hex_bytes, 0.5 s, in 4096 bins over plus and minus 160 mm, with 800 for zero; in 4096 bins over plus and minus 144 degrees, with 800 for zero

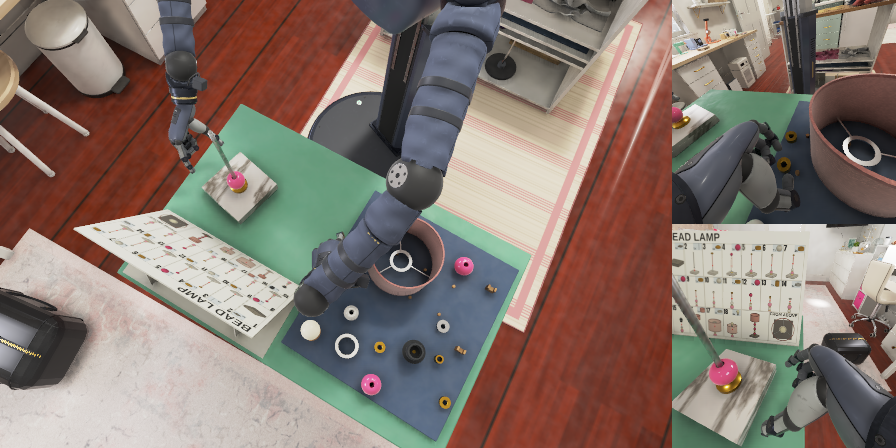R -334 1011 502, 44 82 -37, -64 0 -77, 59, tips 15 -4 125, 15 97 125, 6 43 75, -10 41 66, -22 39 59. L 37 1031 231, 42 91 6, 13 0 -99, 23, tips 17 -21 106, 17 -73 107, 7 -44 74, -10 -40 66, -21 -39 59. Base. Camera 1081, 0 95 30, 100 0 0

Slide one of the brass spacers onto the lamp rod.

80080080080080080062280080080080080080080080080080080080080080080072877E9AE800800800C37800800800800800800800800800800800800800800800800800800
